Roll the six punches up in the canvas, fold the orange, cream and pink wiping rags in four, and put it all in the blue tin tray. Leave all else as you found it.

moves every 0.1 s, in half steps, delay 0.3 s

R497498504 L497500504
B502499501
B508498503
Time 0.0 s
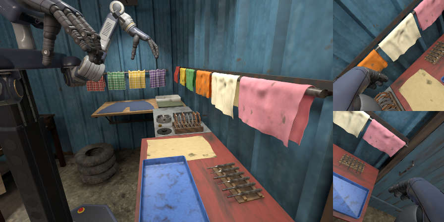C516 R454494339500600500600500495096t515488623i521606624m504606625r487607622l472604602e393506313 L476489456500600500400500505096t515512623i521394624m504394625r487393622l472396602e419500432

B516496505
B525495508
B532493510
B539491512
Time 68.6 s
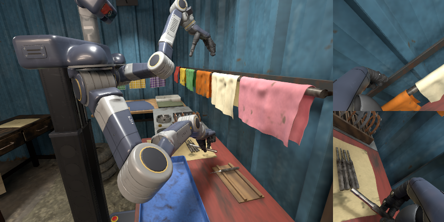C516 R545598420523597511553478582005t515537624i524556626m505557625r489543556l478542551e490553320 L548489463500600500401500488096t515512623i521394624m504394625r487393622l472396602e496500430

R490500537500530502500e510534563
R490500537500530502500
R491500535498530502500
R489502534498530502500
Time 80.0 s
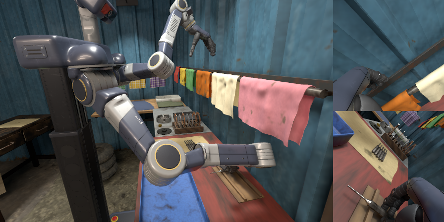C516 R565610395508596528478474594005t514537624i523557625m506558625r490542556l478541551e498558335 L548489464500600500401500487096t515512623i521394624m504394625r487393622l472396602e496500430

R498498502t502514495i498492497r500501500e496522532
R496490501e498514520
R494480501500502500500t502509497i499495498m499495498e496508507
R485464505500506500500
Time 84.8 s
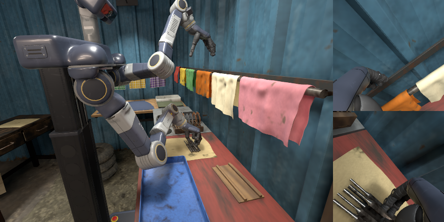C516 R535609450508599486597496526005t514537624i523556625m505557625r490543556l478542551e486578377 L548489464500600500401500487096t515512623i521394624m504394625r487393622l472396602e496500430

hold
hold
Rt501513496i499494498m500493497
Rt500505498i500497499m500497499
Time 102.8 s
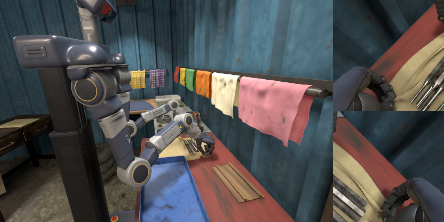C516 R547612431503600501595496532000t516546620i523558624m506557623r490540560l479540555e472584363 L539612482504600499400504509000t518449618i524441624m506445622r490460559l479460553e443587464

Rt499499501i500497499m500499500l500501498 Lt498504502i499504499m500501500r500499499
Rt500508497i499493498m500495498r499502499 Lt499495498i498508497m500505498r500498500l500499500
Rt502519490i498487495m500490495 Lt500484492i497513495m500510495
Rt503524487i497485494m499488494 Lt501480489i497515494m499512494
Rm499488494r500501499 Lm499512494
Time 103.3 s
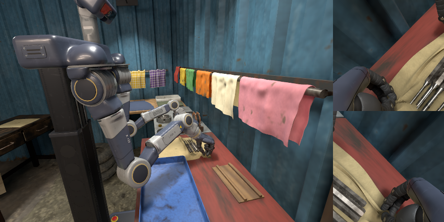C516 R547612431504600501595496532000t516545621i523558624m506557624r490541557l478541552e472584363 L540612482504600499400504509000t518451620i523442625m506445623r490458556l478459551e443587464

Lt501480489r499500499
Rt503524487i498485494m500488494l500501499 Li498516494
hold
L498504502t501481489m500510495
Ri497485494
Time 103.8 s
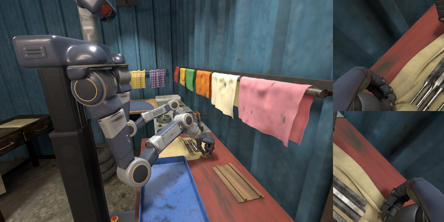C516 R547612431504600501595496532000t516546621i523557624m505555623r490542556l478541552e472584363 L540612481504600499400504509000t518448619i523442625m505448622r490457557l478458551e443587464

R498500500t503525487 Lt501481489
R498498500 L496500499i496517493
R498494500m501489494 L496496499
R496488499t502525486i496484493m501488494 L498490500m501504498
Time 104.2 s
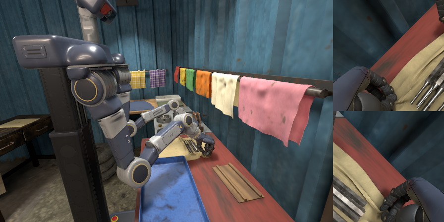C516 R547612431504600501595496532000t517546621i524557624m505554623r490543556l478542551e472584363 L540612482504600499400504509000t518447619i524443625m504452621r489457556l478458551e443587464

R496484499t502525486i496483493m500488494 L498484500
R496482499e511494494 L496482499
R498484500t501526486 L496484499t502482489
R498486500 L496486499m500505497
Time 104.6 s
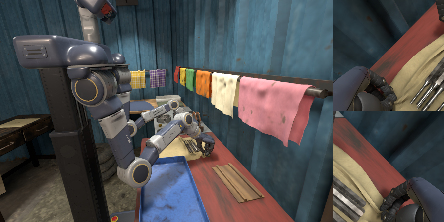C516 R546611431503600501595497532000t518547622i525557625m507554623r490543556l478542551e472584363 L539611482504600499400504509000t517446619i523442625m504454620r489457556l478458551e443587464

R498490502 L498490500
R498492500 L498492500
Rm499487493
hold
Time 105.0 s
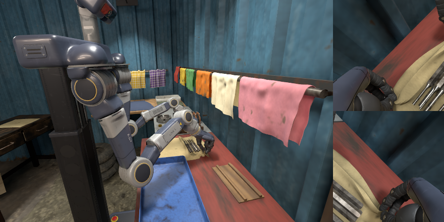C516 R546608431503600501595497532000t518546622i525557625m506554624r490543556l478542551e474583363 L539608482504600499400504509000t518446619i523442625m505454620r489457556l478458551e444587464

hold
Rt501526485
hold
hold
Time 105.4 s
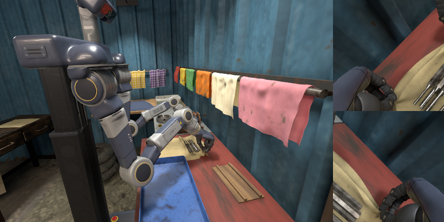C516 R546607431503600501595497532000t519547622i526557625m508554624r490543556l478542551e474583363 L539607482503600499400504509000t518446619i523442625m505454620r489457556l478458551e444586463

hold
R496498499 L496498501
R496496499 L496496501
R494492499 L494492501
R492490498 L492490498
R493488496 L490488498
R491488496 L490488500
R491486496 L490486500
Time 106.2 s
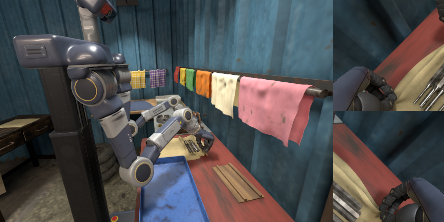C516 R546606431503600501595497532000t519547622i526557625m508554624r490543556l478542551e474583363 L538606482504600499400504509000t518446619i523442625m505454620r489457556l478458551e444586464

R490486498 L490486500
R490486498 L490486500
R491488496 L490488500
R491488496 L492488500
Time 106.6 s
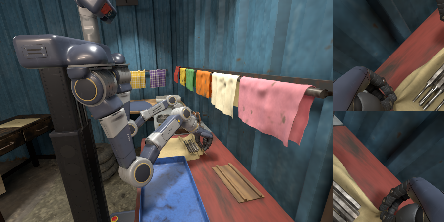C516 R544604430503600501595497532000t519547622i526557625m508554624r490543556l478542551e474583363 L536604482504600499400504509000t518446619i523442625m505454620r489457556l478458551e444587464

R493488496 L492490500
R495492497 L494492501
R496494499 L496494501
hold
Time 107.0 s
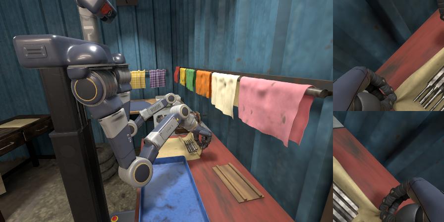C516 R542601430503600501595496532000t519547622i526557625m508554624r490543556l478542551e473583363 L535601482503600499400504509000t518446619i523442625m505454620r489457556l478458551e443587464

hold
hold
hold
hold
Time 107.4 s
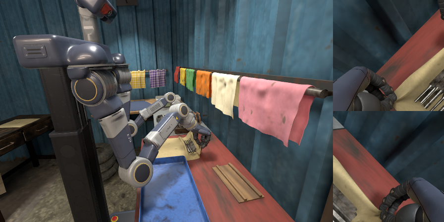C516 R542600430503600501595497532000t519547622i526557625m508554624r490543556l478542551e473583363 L534600482504600499400504509000t518446619i523442625m505454620r489457556l478458551e443587464

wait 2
R496498497 L496498499
R492498498 L492498498
R488498498 L488498498
R484498497 L486498499
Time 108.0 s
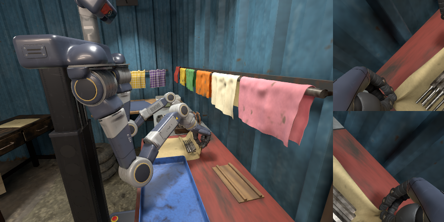C516 R542600430503600501595497532000t519547622i526557625m508554624r490543556l478542551e474583363 L534600482503600499400504509000t518446619i523442625m505454620r489457556l478458551e444587464

R482498496 L482498498
R480498496 L480498498
R478498498 L480498498
R478498498 L480498498
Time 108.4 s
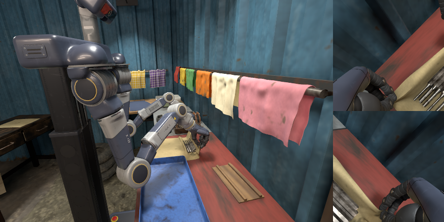C516 R539600429503600501595496532000t519547622i526557625m508554624r490543556l478542551e472584363 L532600482504600499400504509000t518446619i523442625m505454620r489457556l478458551e441587465

R478500496i494482493 L480500498
R478500496 L478500498
R478502496 L478502498
R478504496i497481492 L480504498
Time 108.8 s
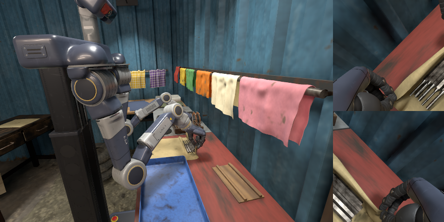C516 R535600429503600501595496532000t519547622i526557625m508554624r490543556l478542551e468585363 L528600481504600499400504509000t518446619i523442625m505454620r489457556l478458551e436587468

R480508496t501527485 L482508498
R482508496 L482508496
R482508498 L482508496
R484508497 L486508497
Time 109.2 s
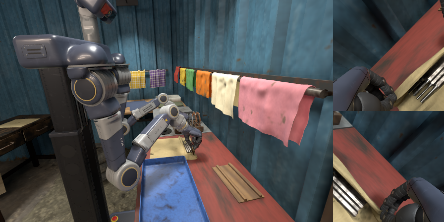C516 R531601428503600501595496532000t519546622i524558626m508554624r490543556l478542551e462586363 L524601481504600499400504509000t518446619i523442625m505454620r489457556l478458551e431587473

R488506498 L490506500
L492502500
R498500500 L496500499
hold
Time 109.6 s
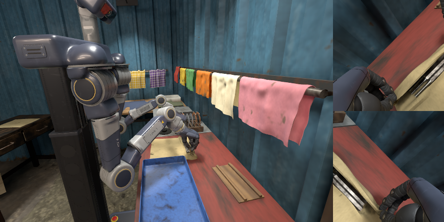C516 R527603428503600501595497532000t520547622i525557626m508554624r490543556l478542551e457587364 L521603480503600499400503509000t518446619i523442625m505454620r489457556l478458551e425587477

hold
hold
R495500497 L496500499
R493500496 L492500498
R490502498 L490502498
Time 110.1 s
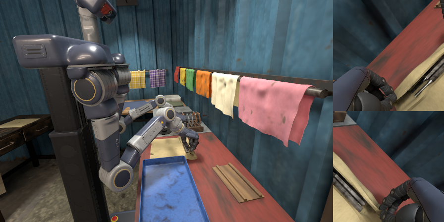C516 R527603428503600501595497532000t520547622i525557626m508554624r490543556l478542551e456587364 L520603480504600499400504509000t518446619i523442625m505454620r489457556l478458551e424586478

R486504499 L486504497
R484506497 L484506499
R482508496 L484508499e476494526
R482510496 L484510499
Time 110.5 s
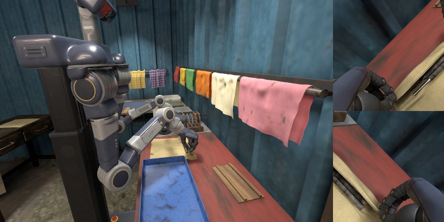C516 R526603428503600501595497532000t520547622i525557626m508554624r490543556l478542551e454587364 L519603480503600499400503509000t518446619i523442625m505454620r489457556l478458551e422586479

R484512497 L486512499
R488514498 L488514498
R488516498 L490516498
R493516496 L492514498
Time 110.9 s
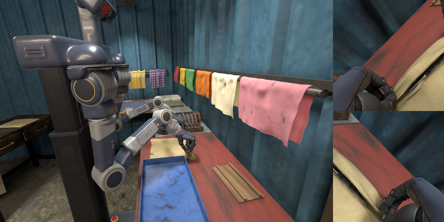C516 R522605427503600501595496532000t520547622i525557626m508554624r490543556l478542551e447588365 L516606480504600499400504509000t518446619i523442625m505454620r489457556l478458551e416584485

R495514497 L494512499
R496510499 L496510499
R498506500 L496506499
hold
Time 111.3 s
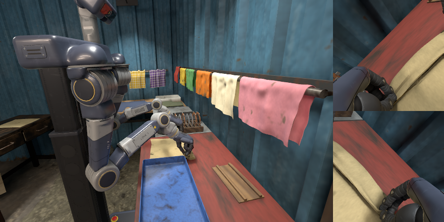C516 R521609427503600501595496532000t520547622i525557626m508554624r490543556l478542551e443587366 L514609479503600499400504509000t518446619i523442625m505454620r489457556l478458551e414583487

R498500498
hold
hold
L500498500
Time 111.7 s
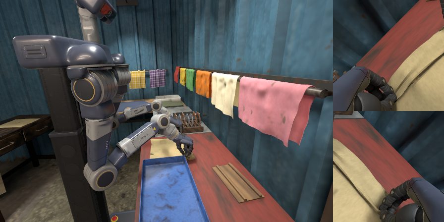C516 R521610427503600501595496532000t520547622i525557626m508554624r490543556l478542551e442587366 L514610479503600499400504509000t518446619i523442625m505454620r489457556l478458551e412582488

R501500496 L502498498 B499501500
R505500495 L503500496 B498502500
R507498495 L505500497 B496502500
R507498495 L509500496 B495503500
R510500492 L511498494 B494504500
R514500493 L512498492 B493504500
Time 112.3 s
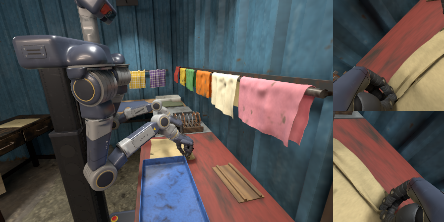C516 R521610427503600501595496532000t520547622i525557626m508554624r490543556l478542551e441587367 L514610479503600499400504509000t518446619i523442625m505454620r489457556l478458551e413583487

R516500493 L516500493 B492505500
R518500489 L518498489 B491506500
R521498488 L518498489 B490506500
R521498488 L520500490 B489507500
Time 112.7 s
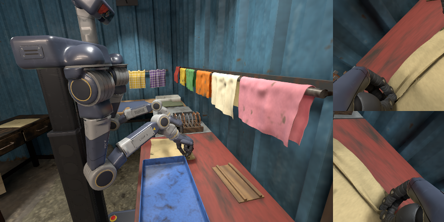C516 R521610427503600501595496532000t520547622i525557626m508554624r490543556l478542551e441588368 L514610479503600499400503509000t518446619i523442625m505454620r489457556l478458551e413584486

R523500488 L523500488 B488508500
R525500489 L525498489 B488508500
R525498487 L525498489 B487508500
R526498485 L527498487 B487508500
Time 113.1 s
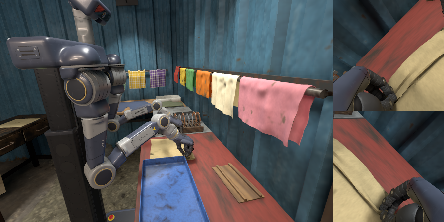C516 R521610427503600501595496532000t520547622i525557626m508554624r490543556l478542551e439588370 L514610479503600499400503509000t518446619i523442625m505454620r489457556l478458551e414586484

R527500485 L527500487 B486508499
R527500487 L527498487 B486508499
R527498485 L527498487 B486509500
R527498485 L527498487 B486509500
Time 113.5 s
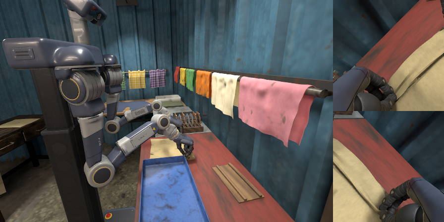C516 R521610427503600501595497532000t520547622i525557626m508554624r490543556l478542551e438588371 L514610479503600499400503509000t518446619i523442625m505454620r489457556l478458551e415587482

R529500486 L529500488 B486509500
R527500485 L527500487 B486509500
R527498487e527494487 L527498487 B487508500
R525500489 L525498489 B487508500
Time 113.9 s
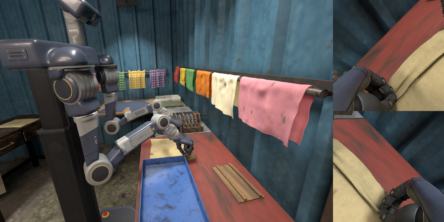C516 R521610427503600501595497532000t520547622i525557626m508554624r490543556l478542551e436587373 L514610479503600499400503509000t518446619i523442625m505454620r489457556l478458551e415588479

R525500487 L525498487 B488508500
R523498488 L523498488 B488508500
R521498488 L522500490 B489507500
R520500490 L520500492 B489506500
